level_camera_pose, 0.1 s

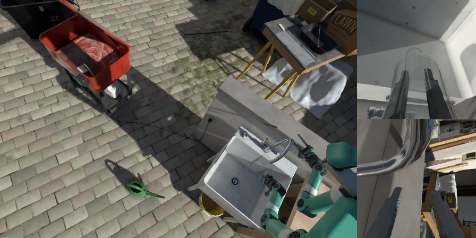R 971 1117 441, -9 35 93, 26 -90 36, 44. L 798 1355 234, 8 85 52, -99 0 15, 22. Base. Camera 1730, 12 90 43, 99 -13 0
R743779360491535593526410536044 L699839309508585552401500515022 B500500500

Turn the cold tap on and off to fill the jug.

R747789355495540591554424536044 L699839309508585553401500515000
